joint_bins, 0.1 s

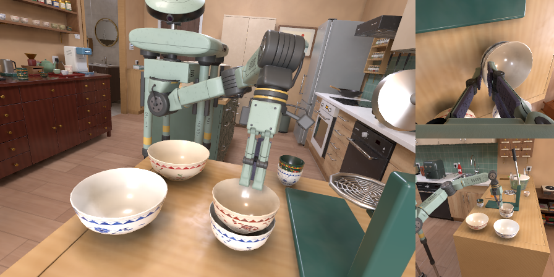R joints -75 112 87 60 67 90 -69, 740 411 983, 25 -3 -97, 95 -17 25, 11. Torso joints 575. Camera 1152 391 1198, -92 -18 -34, -23 97 10

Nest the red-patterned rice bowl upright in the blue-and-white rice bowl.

128 127 128 129 128 127 128 0 128
